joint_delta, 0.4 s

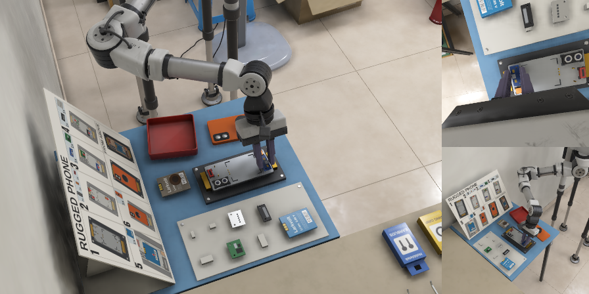R joints 57 79 -92 113 -119 80 57, 774 -1 50, 37 0 -93, -1 -100 -1, 19. Torso joints 619. Camera 1444 -333 1126, -56 18 -81, 34 94 -2

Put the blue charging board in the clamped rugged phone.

R501494492497492495502496
